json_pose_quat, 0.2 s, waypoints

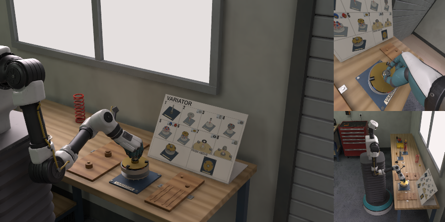R 371 -371 116, 27 7 -96, 25 -97 0, 8, tips 16 31 124, 17 62 125, 6 45 63, -10 42 56, -22 42 51. Base. Camera -1043 -1230 1028, 82 41 -40, 45 -89 0
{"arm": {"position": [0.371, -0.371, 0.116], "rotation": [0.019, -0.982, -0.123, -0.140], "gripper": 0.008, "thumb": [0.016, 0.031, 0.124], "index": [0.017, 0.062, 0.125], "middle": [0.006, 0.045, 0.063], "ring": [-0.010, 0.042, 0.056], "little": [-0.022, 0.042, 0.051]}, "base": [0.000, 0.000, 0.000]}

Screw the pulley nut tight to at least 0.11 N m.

{"arm": {"position": [0.371, -0.371, 0.117], "rotation": [-0.002, -0.988, -0.007, -0.153], "gripper": 0.000, "thumb": [0.017, 0.049, 0.117], "index": [0.019, 0.041, 0.117], "ring": [-0.011, 0.042, 0.056], "little": [-0.022, 0.042, 0.050]}}
